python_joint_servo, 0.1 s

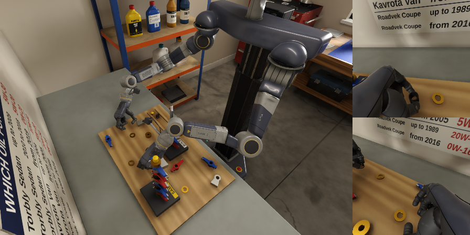R joints 55 50 -72 74 73 -54 2, 579 -205 55, -8 46 -88, 98 18 0, 22, tips 16 21 107, 17 73 108, 6 43 74, -10 40 66, -22 39 59. L joints 15 46 -61 74 9 -63 86, 638 27 69, 22 -41 -88, -88 -47 0, 7, tips 15 -31 124, 16 -62 125, 6 -44 67, -10 -40 59, -21 -40 53. Torso joints 585. Base. Camera 792 462 808, -43 -55 -72, -79 61 1
right.servo_j([0.960, 0.865, -1.261, 1.284, 1.278, -0.949, 0.039])
right.gripper.move(0.022)
right.move_thumb(0.016, 0.021, 0.107)
right.move_index(0.017, 0.073, 0.108)
right.move_middle(0.006, 0.043, 0.074)
right.move_ring(-0.010, 0.040, 0.066)
right.move_little(-0.022, 0.039, 0.059)
left.servo_j([0.265, 0.797, -1.066, 1.290, 0.160, -1.108, 1.496])
left.gripper.move(0.007)
left.move_thumb(0.015, -0.031, 0.124)
left.move_index(0.016, -0.062, 0.125)
left.move_middle(0.006, -0.044, 0.067)
left.move_ring(-0.010, -0.040, 0.059)
left.move_little(-0.021, -0.040, 0.053)
torso.move(0.585)
base.move(0.000, 0.000, 0.000)

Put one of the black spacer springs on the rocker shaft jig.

right.move_thumb(0.017, 0.021, 0.107)
right.move_little(-0.021, 0.039, 0.059)
left.servo_j([0.348, 0.823, -1.086, 1.450, 0.274, -1.187, 1.374])
left.gripper.move(0.000)
left.move_thumb(0.016, -0.041, 0.121)
left.move_index(0.017, -0.051, 0.122)
left.move_middle(0.006, -0.044, 0.064)
left.move_ring(-0.010, -0.040, 0.058)
left.move_little(-0.021, -0.040, 0.052)
